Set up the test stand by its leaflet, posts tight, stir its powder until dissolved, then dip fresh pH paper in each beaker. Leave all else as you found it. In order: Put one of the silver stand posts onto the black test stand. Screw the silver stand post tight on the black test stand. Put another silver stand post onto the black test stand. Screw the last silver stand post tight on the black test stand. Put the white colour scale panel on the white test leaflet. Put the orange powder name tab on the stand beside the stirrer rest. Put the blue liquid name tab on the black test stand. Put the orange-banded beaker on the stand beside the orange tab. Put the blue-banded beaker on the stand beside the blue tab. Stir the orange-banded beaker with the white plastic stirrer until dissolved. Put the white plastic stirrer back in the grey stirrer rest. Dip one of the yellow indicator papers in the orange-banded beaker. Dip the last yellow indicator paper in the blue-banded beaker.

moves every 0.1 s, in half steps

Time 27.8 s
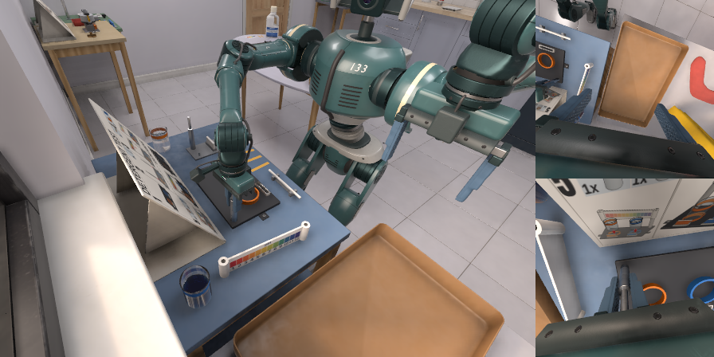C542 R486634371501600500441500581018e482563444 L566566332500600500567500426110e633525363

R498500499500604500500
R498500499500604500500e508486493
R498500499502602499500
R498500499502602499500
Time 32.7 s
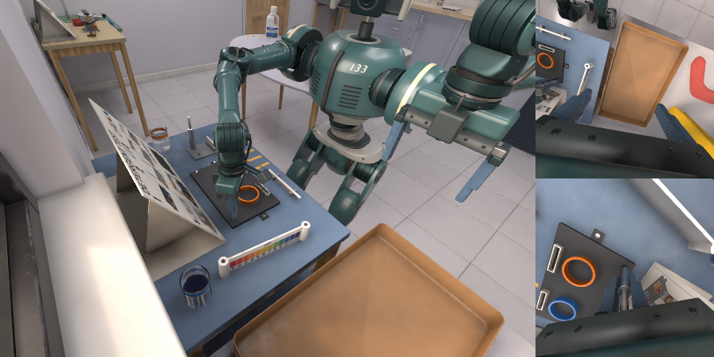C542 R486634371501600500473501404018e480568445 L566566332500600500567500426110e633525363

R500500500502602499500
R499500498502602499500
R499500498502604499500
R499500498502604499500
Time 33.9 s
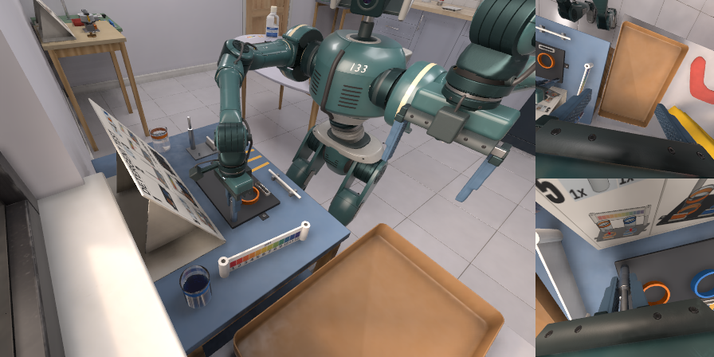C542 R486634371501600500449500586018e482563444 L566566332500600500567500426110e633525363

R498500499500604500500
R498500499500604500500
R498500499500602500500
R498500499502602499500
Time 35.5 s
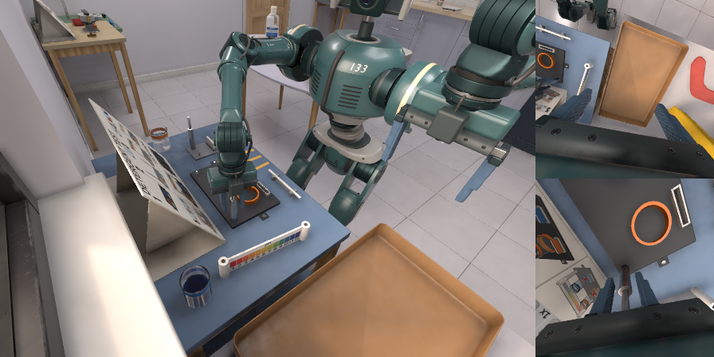C542 R486634371500600500593500536036e484558443 L566566332500600500567500426110e633525363

R500492500
R500474500
R500444500
R500416500
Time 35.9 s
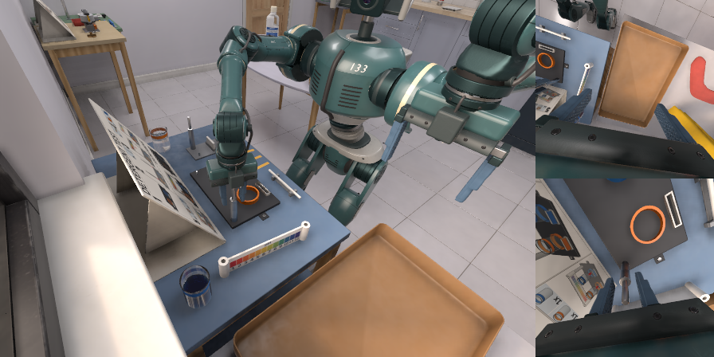C542 R486625371500600500593500536036e484555444 L566566332500600500567500426110e633525363

R495416516500494500500
R484440543502482499500
R472462567502470499500
R465476584500460500500
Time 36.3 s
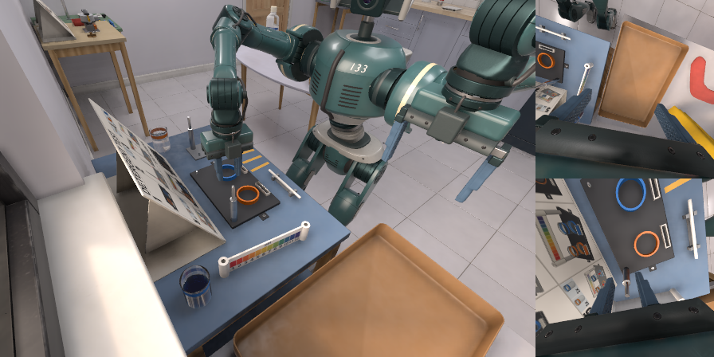C542 R482613382500600500586500551036e479545453 L566566332500600500567500426110e633525363

R462482593500456500500
R460486596500454500500
R459488596502454499500e457482593
R458492595502454499500e464488593
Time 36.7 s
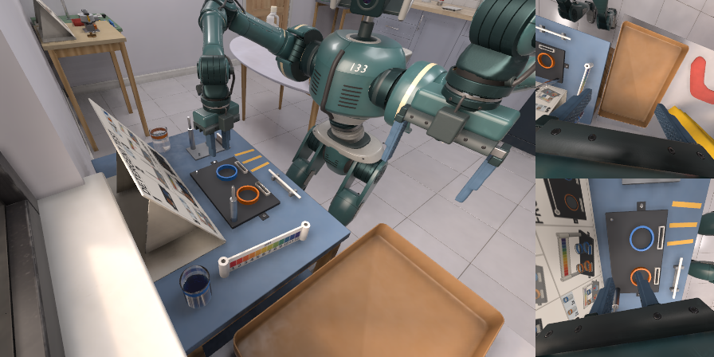C542 R473610403500600500564500577036e468539473 L566566332500600500567500426110e633525363

R458494595502454499500
R456496595502454499500
R456496595500454500500
R454498594500454500500
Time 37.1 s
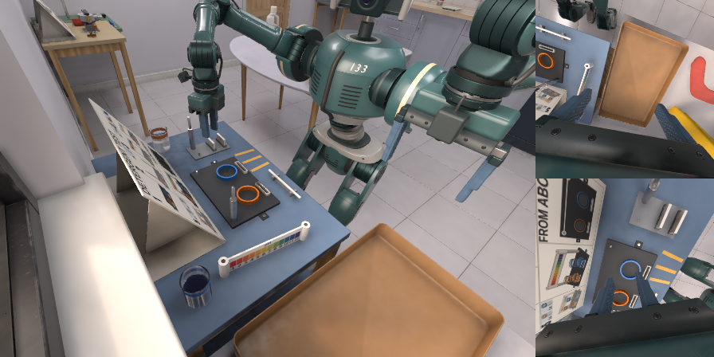C542 R463609423500600500533500594036e461540495 L566566332500600500567500426110e633525363

R453502592502454499500
R451504592502454499500
R450508589500454500500e500524588
R447514587500454500500
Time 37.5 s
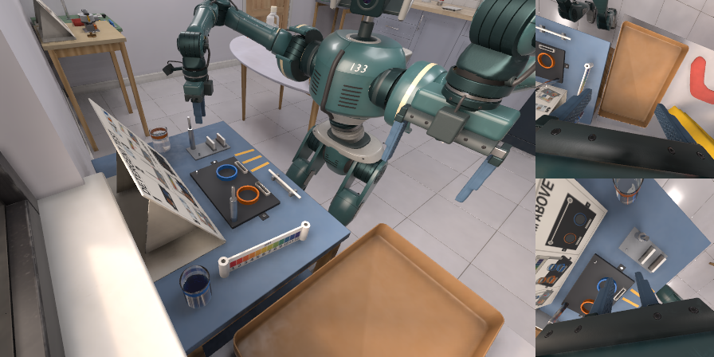C542 R452610443501600499498501600036e459546516 L566566332500600500567500426110e633525363

R446520575502454501500
R445528559502454501500
R455530537500460500500
R471526513500470500500
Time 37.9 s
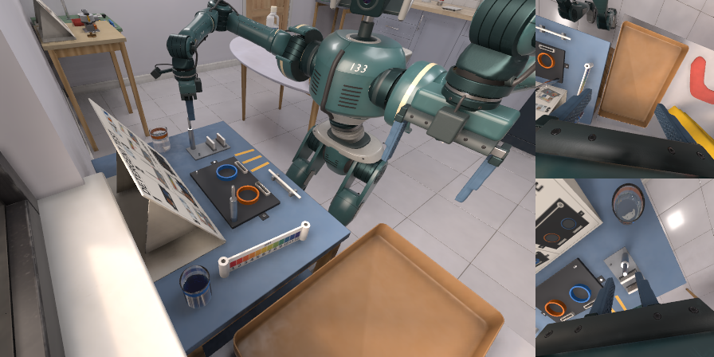C542 R442616455501600500467500595036e460553527 L566566332500600500567500426110e633525363

R484518501500482500500
hold
hold
hold
hold
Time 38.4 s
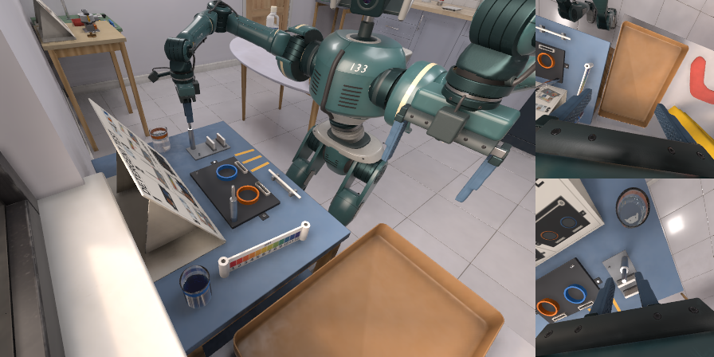C542 R441618454501600500462500593036e459554527 L566566332500600500567500426110e633525363

R499500498
hold
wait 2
R500524500
R498548499
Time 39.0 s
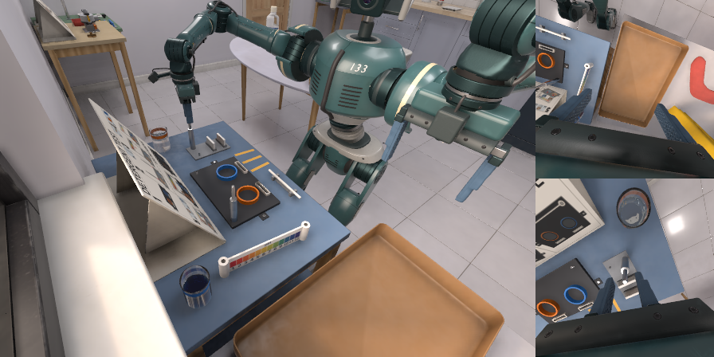C542 R441620454501600500462500593036e459554526 L566566332500600500567500426110e633525363

R498554499502500501500
R498548499e495508491
R499540498e497502490
R499534498e497508497
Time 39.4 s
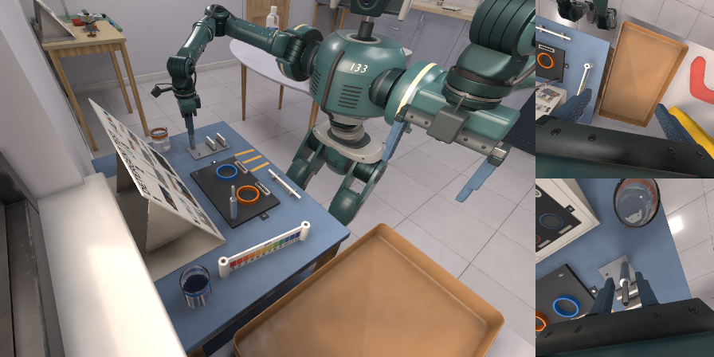C542 R440630454500600501462499593036e458557524 L566566332500600500567500426110e633525363

R500526500
R500520500
R500514500e499512502
R500508500e499514504
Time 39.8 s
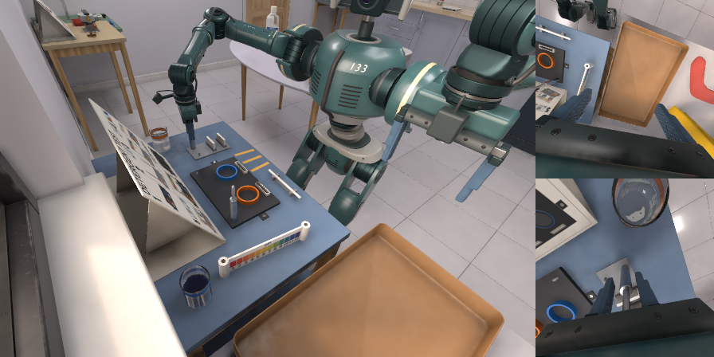C542 R440635454500600501462499593036e457559523 L566566332500600500567500426110e633525363

Re499510504
hold
R500500500
R500502500500500500464
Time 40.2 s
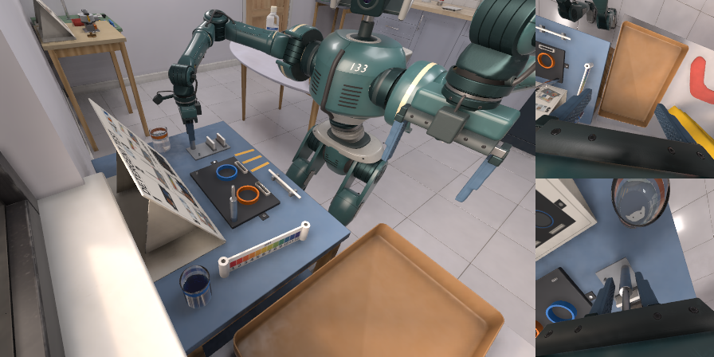C542 R440636454500600501462499593036e457560524 L566566332500600500567500426110e633525363

hold
hold
hold
hold
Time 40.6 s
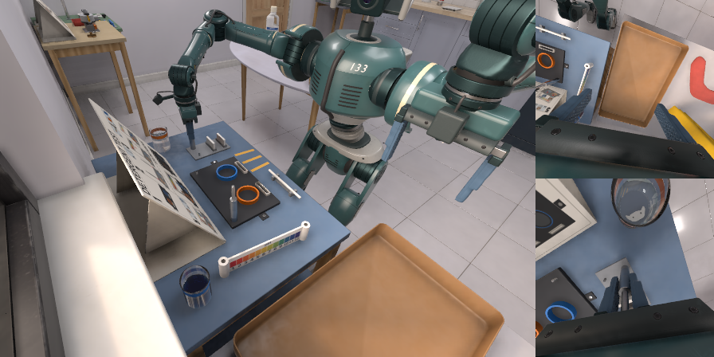C542 R440636454500600501462499593018e457560524 L566566332500600500567500426110e633525363

hold
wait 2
R500480500
R500462500500496500500
R502462493500476500500
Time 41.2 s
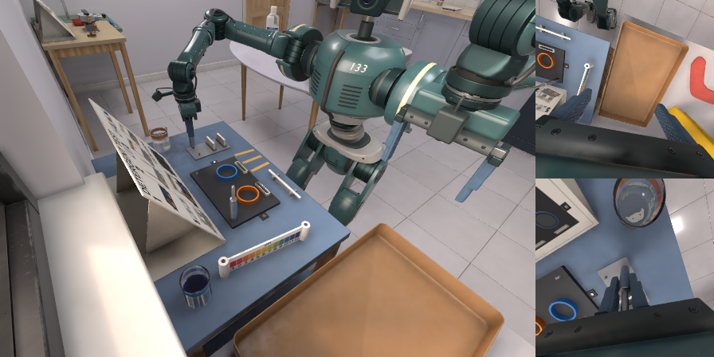C542 R440632454500600501461499592018e457559525 L566566332500600500567500426110e633525363

R505474484500452500500
R507482475500428500500
R510488470500412500500
R510492465500406500500e494492468
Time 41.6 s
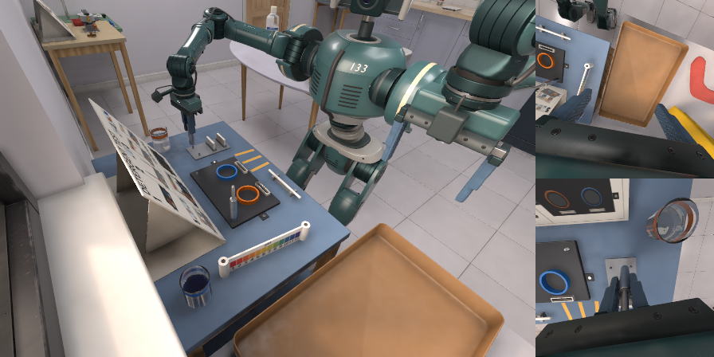C542 R442627449500600501421499562018e456558521 L566566332500600500567500426110e633525363

R510496464499404498500e495490464
R510496464499404498500
R510498465498404501500
R512498465498404501500
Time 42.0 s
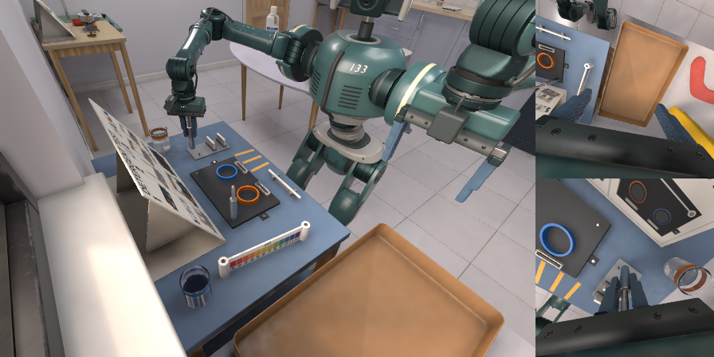C542 R444627441500600500400500493018e455558514 L566566332500600500567500426110e633525363

R512500463500404500500
R510500464500402500500e497498463
R510502464500402500500
R510500464498404501500
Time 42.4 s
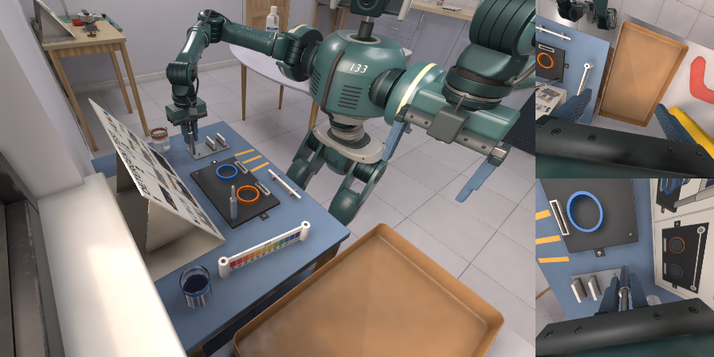C542 R446627433500600500431501428018e455558506 L566566332500600500567500426110e633525363

R512502465500404500500
R512502465500404500500
R510502464500404500500e501504468
R510504465500404500500e502502466
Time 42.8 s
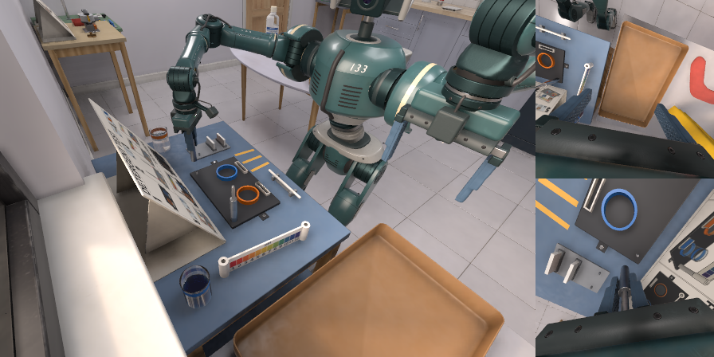C542 R449627425501600500497500400018e454560499 L566566332500600500567500426110e633525363

R510502465498404501500e502504466
R509502468498404501500e502506472
R508504472500408500500e503506474
R506502479500428500500
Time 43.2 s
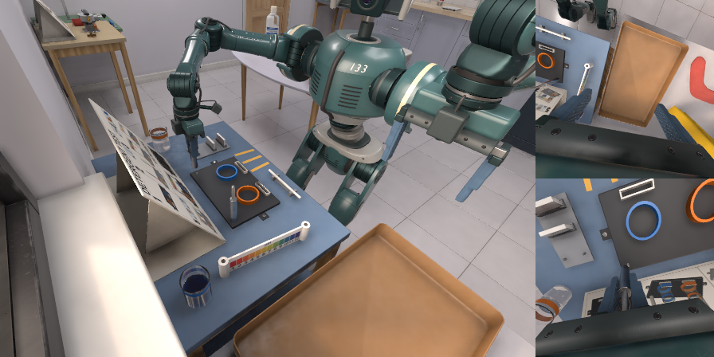C542 R451628418501600500563500423018e455561492 L566566332500600500567500426110e633525363

R505500488500452500500
R501500496500474500500
hold
R500500500
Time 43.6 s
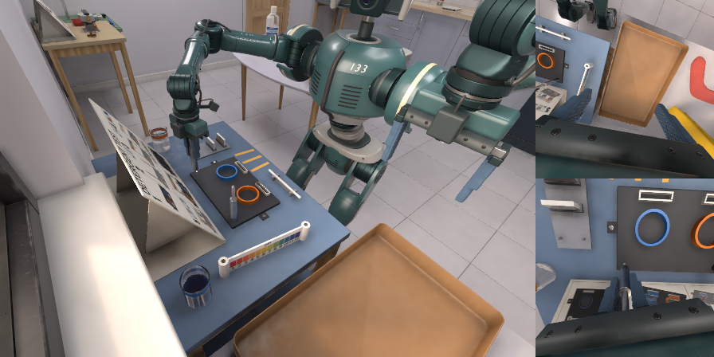C542 R451628416501600500580499439018e455562490 L566566332500600500567500426110e633525363

hold
hold
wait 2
R501504502
R503510503
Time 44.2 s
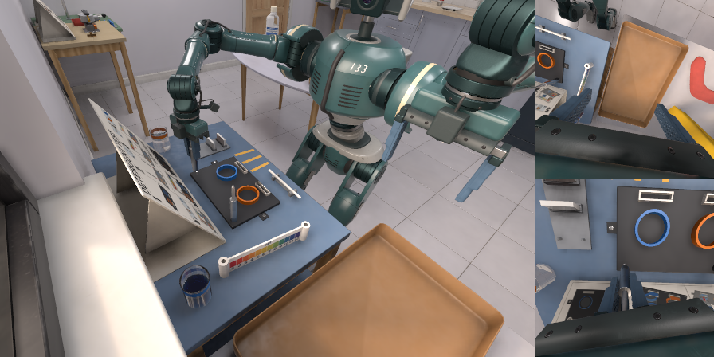C542 R451629417501600500579499439018e455562491 L566566332500600500567500426110e633525363

R503516503
R501518502
R500514500
R500508500
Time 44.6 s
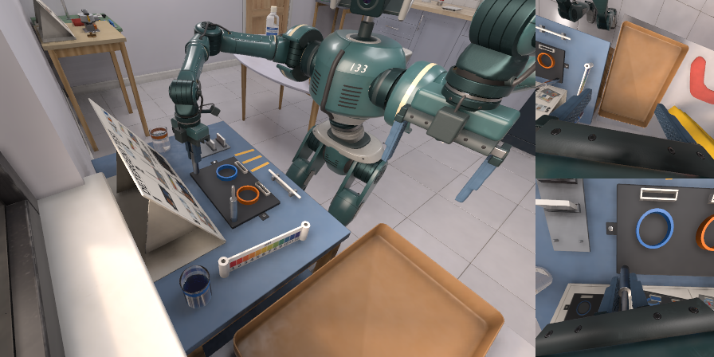C542 R452632417501600500579499439018e455563491 L566566332500600500567500426110e633525363

R500504500
hold
hold
hold
R499504498
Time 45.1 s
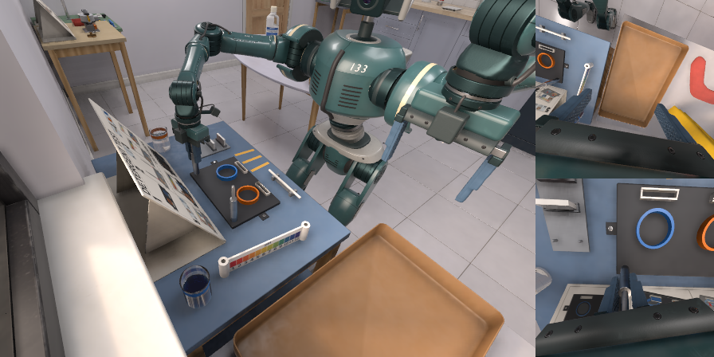C542 R452633417501600500579499439018e455564491 L566566332500600500567500426110e633525363

R499508498
R499508498
R499506498499508502500
R498504499499546502500
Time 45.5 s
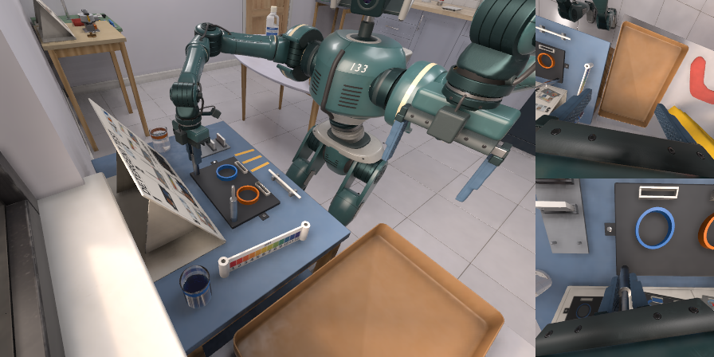C542 R452634417501600501575500434018e455564490 L566566332500600500567500426110e633525363

R498504499500586500500
R498506499500606500500e501492498
R498506499500610500500
R498506499500610500500
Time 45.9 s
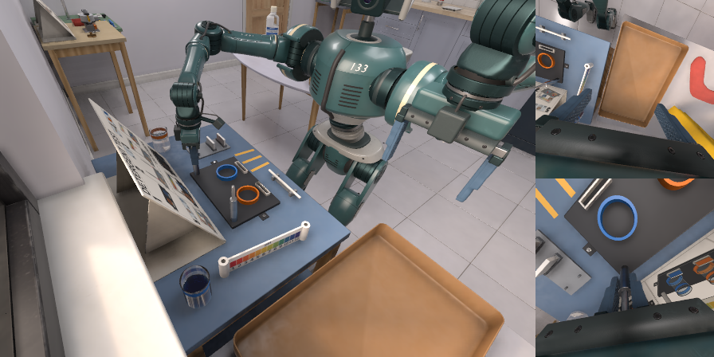C542 R452634417501600500507500400018e455563490 L566566332500600500567500426110e633525363

R498504501500610500500
R498504501500610500500
R498504501500610500500e502490499
R498504501500610500500
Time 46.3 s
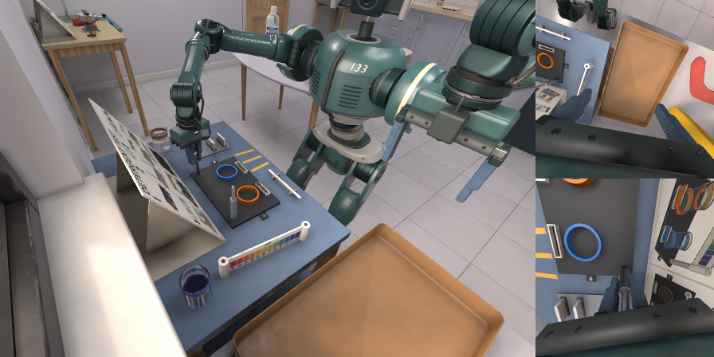C542 R452634417500600500432500427018e455561490 L566566332500600500567500426110e633525363

R499504502500610500500
R499504502500610500500
R499504502500612500500e501492498
R499504502500612500500
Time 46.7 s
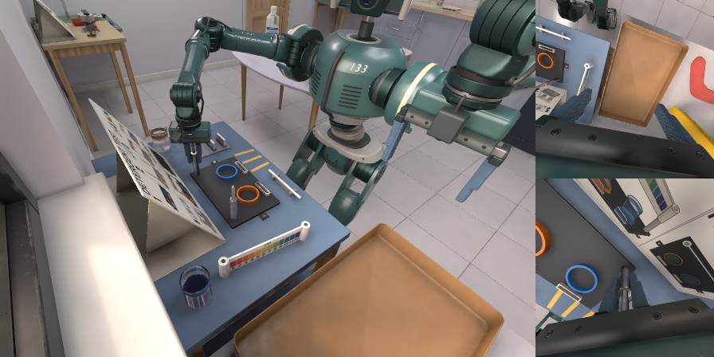C542 R451634417500600500400500502018e456560489 L566566332500600500567500426110e633525363

R499504502500610500500
R501504504500610500500e503486497
R501504504500610500500
R501504504500610500500
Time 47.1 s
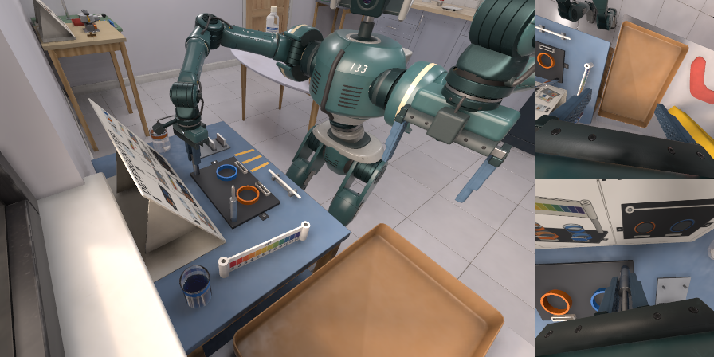C542 R451634417500600500433500575018e456557489 L566566332500600500567500426110e633525363

R502504501499610498500
R502504501499610498500
R502504501499608498500e503488497
R502504501499608498500
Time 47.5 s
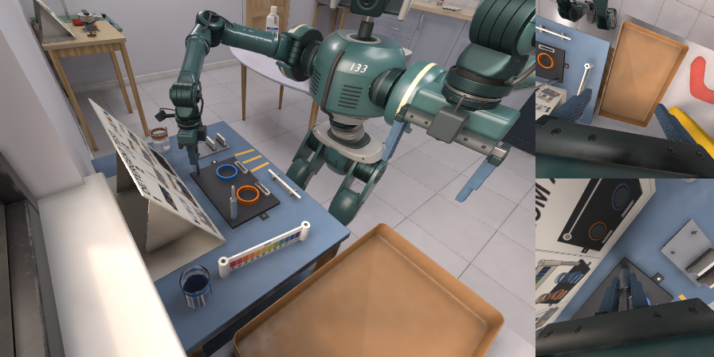C542 R451634417500600500509500600018e457555488 L566566332500600500567500426110e633525363

R502504501499610498500
R502504501499610498500
R502504499499610498500
R502504499499610498500e507484488
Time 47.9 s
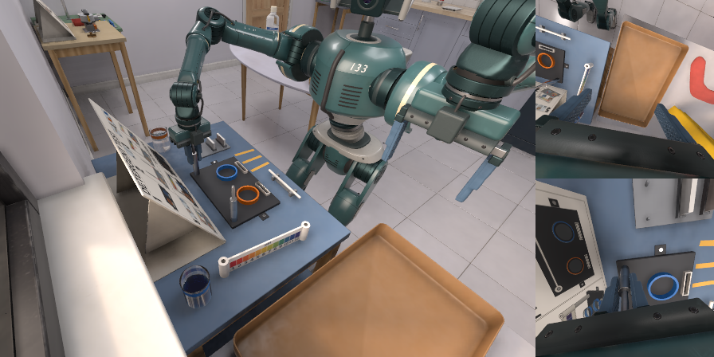C542 R451634417500600501580500561018e458553487 L566566332500600500567500426110e633525363

R502506499500602500510
R501506498500566500507
R501504498499526498500
R500500500499508498500
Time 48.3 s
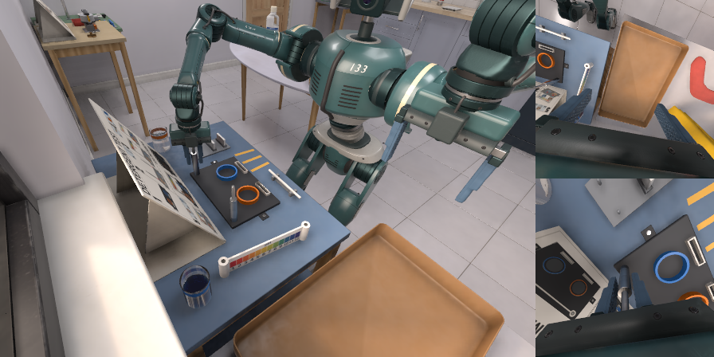C542 R451634417501600501597499524025e459551486 L566566332500600500567500426110e633525363

R501498502500502500500
hold
hold
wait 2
R500500500500454500500
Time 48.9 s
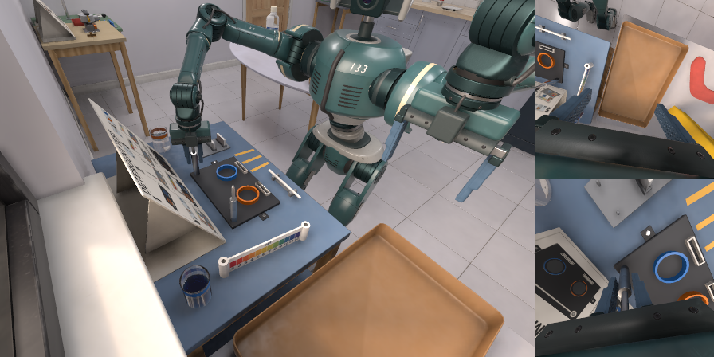C542 R451634417500600501597499524025e459550486 L566566332500600500567500426110e633525363

R500500500500408500500
R500502500500392500500
R500500500500392500500
R500500500500392500500
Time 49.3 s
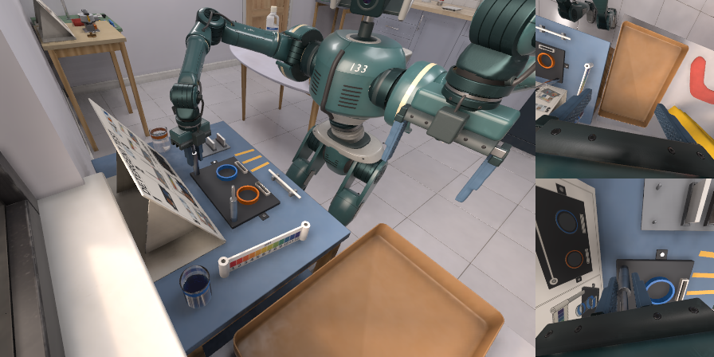C542 R451634417500600501555499584025e457554487 L566566332500600500567500426110e633525363

R500500500500390500500
R500500500500390500500e497510503
R500500500500392500500
R500500500500392500500
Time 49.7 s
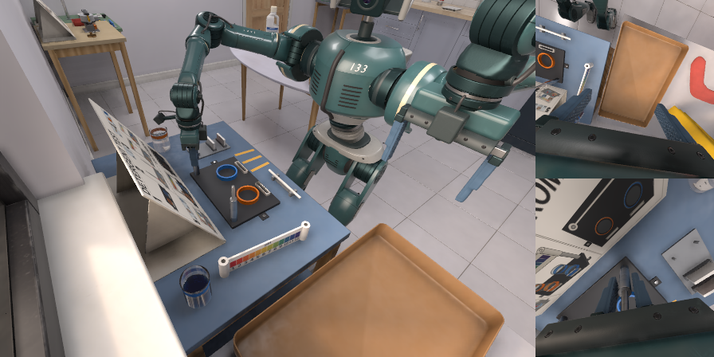C542 R452634417500600501475499597025e457556488 L566566332500600500567500426110e633525363

R500500500500392500500
R500500500499390498500e499506502
R500500500499390498500
R499500498498392501500
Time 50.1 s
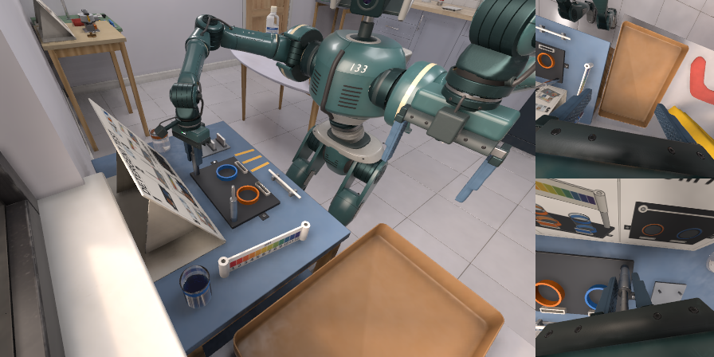C542 R452634417501600501412500547025e456558489 L566566332500600500567500426110e633525363

R500500500500392500500
R500500500500390500500
R500500500500390500500e499504502
R500500500500392500500
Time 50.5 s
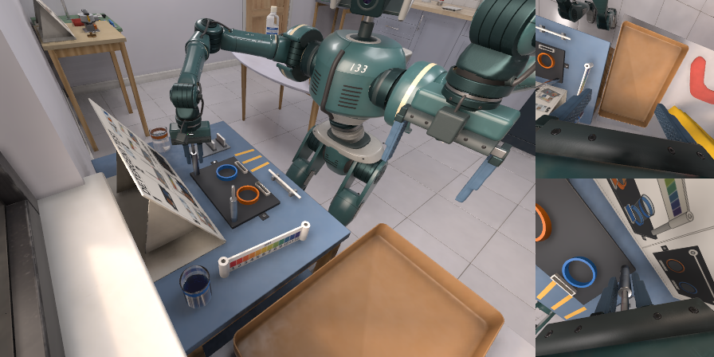C542 R452634417500600501406501467025e455561489 L566566332500600500567500426110e633525363

R500500500500392500500
R498502501500392500500
R500500500500392500500
R500500500500390500500e500502500
